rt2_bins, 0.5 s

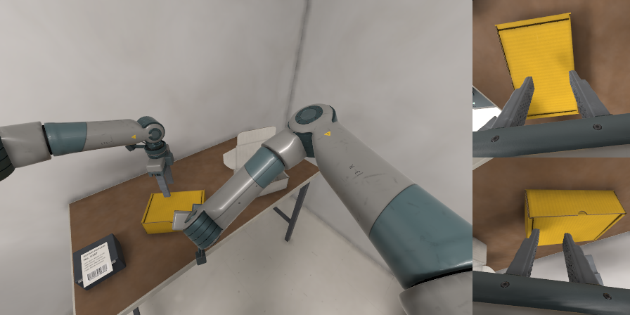R 545 120 141, 64 27 -72, -9 96 28, 40. L 667 223 161, -1 0 -100, 100 2 -1, 60. Base. Camera 144 -5 704, 79 -6 -61, -8 -100 0

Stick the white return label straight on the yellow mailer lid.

0 103 169 128 182 173 151 175 135 124 132 128 128 128 135 128 128 128
